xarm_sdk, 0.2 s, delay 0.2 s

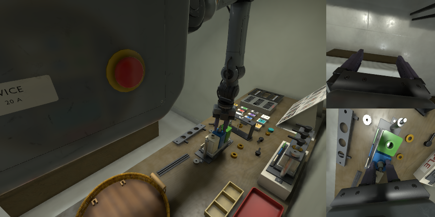R 54 -591 938, 0 0 -100, -82 -58 0, 30. L 505 -1 1053, 0 0 -100, 0 100 0, 94. Base. Camera -247 21 1423, 67 -54 -51, -64 -77 -1
right.set_servo_cartesian([53.9, -590.5, 937.8, -179.9, 0.0, -54.6])
right.set_gripper_position(275)
left.set_servo_cartesian([505.1, -1.0, 1053.3, 180.0, 0.0, -180.0])
left.set_gripper_position(850)
base.move(0.0, 0.0, 0.0)

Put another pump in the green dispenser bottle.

right.set_servo_cartesian([53.8, -593.9, 964.0, -179.8, 0.0, -54.6])
left.set_servo_cartesian([505.1, -1.1, 1053.5, 180.0, 0.0, -180.0])
base.move(0.1, 0.2, 0.0)
